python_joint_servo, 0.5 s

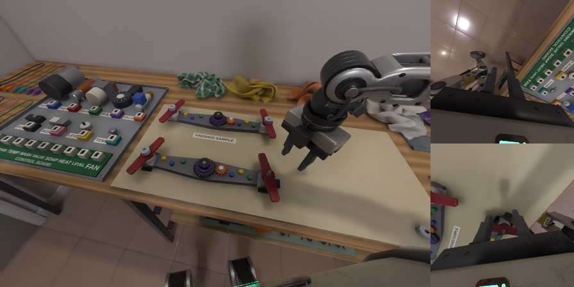R joints 106 69 -109 133 -89 83 -47, 319 -247 936, 0 0 -100, -94 -35 -1, 43. L joints 98 97 -83 119 -83 104 -73, 301 430 1014, 0 0 -100, 100 -10 0, 24. Torso joints 400. Base. Head -10 49. Camera 117 -13 1269, 64 -11 -76, -17 -99 0
right.servo_j([1.843, 1.209, -1.907, 2.326, -1.559, 1.441, -0.829])
right.gripper.move(0.043)
left.servo_j([1.714, 1.686, -1.453, 2.072, -1.457, 1.806, -1.271])
left.gripper.move(0.024)
torso.move(0.400)
base.move(0.000, 0.000, 0.000)
head.move(-0.169, 0.862)

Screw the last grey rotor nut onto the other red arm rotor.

right.servo_j([1.870, 1.770, -1.878, 2.445, -1.620, 1.609, -1.477])
left.servo_j([1.714, 1.685, -1.452, 2.072, -1.457, 1.808, -1.271])
head.move(-0.168, 0.862)
